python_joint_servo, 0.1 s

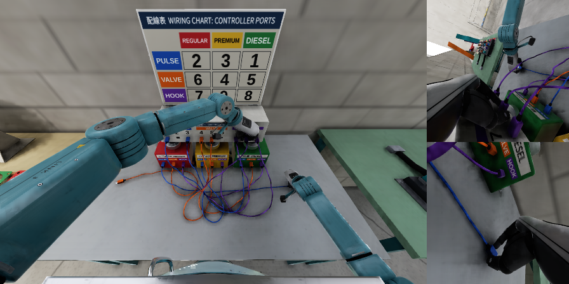R joints 4 27 -13 94 -5 -56 13, 451 -386 16, 2 -42 -91, 100 4 0, 8, tips 15 31 124, 16 63 125, 6 43 73. L joints 80 -2 -83 58 88 -48 -54, 546 -136 243, 38 -7 -92, 18 98 -1, 6, tips 19 -34 124, 15 -64 126, 7 -45 62. Torso joints 406. Base. Head 0 46. Camera 119 0 663, 69 0 -72, 0 -100 0
right.servo_j([0.062, 0.474, -0.220, 1.644, -0.096, -0.985, 0.224])
right.gripper.move(0.008)
right.move_thumb(0.015, 0.031, 0.124)
right.move_index(0.016, 0.063, 0.125)
right.move_middle(0.006, 0.043, 0.073)
left.servo_j([1.405, -0.032, -1.456, 1.005, 1.543, -0.829, -0.947])
left.gripper.move(0.006)
left.move_thumb(0.019, -0.034, 0.124)
left.move_index(0.015, -0.064, 0.126)
left.move_middle(0.007, -0.045, 0.062)
torso.move(0.406)
base.move(0.000, 0.000, 0.000)
head.move(0.000, 0.803)

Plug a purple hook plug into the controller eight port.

right.servo_j([0.061, 0.474, -0.220, 1.641, -0.096, -0.980, 0.224])
right.gripper.move(0.006)
right.move_thumb(0.015, 0.033, 0.124)
right.move_index(0.016, 0.061, 0.125)
right.move_middle(0.007, 0.044, 0.074)
left.servo_j([1.434, 0.000, -1.460, 1.095, 1.519, -0.846, -0.865])
left.gripper.move(0.015)
left.move_thumb(0.017, -0.026, 0.124)
left.move_index(0.015, -0.069, 0.125)
left.move_middle(0.007, -0.044, 0.066)
